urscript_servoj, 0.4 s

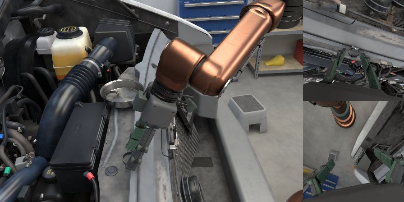R joints 130 32 -87 81 132 -91 74, 505 77 1418, 0 0 -100, 0 100 0, 138. L joints 78 59 129 56 101 60 123, 428 965 1112, 30 34 -89, -76 65 0, 57. Torso joints 550. Camera 20 1259 1575, 63 -57 -53, -70 -71 -6
servoj([2.2752, 0.5634, -1.5159, 1.4133, 2.3079, -1.5904, 1.2905]) # right
rq_move(0) # right
servoj([1.3641, 1.0258, 2.2510, 0.9774, 1.7622, 1.0428, 2.1522]) # left
rq_move(150) # left
set_torso([0.550])

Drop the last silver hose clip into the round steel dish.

servoj([1.3645, 1.0261, 2.2508, 0.9791, 1.7622, 1.0439, 2.1507]) # left
rq_move(188) # left
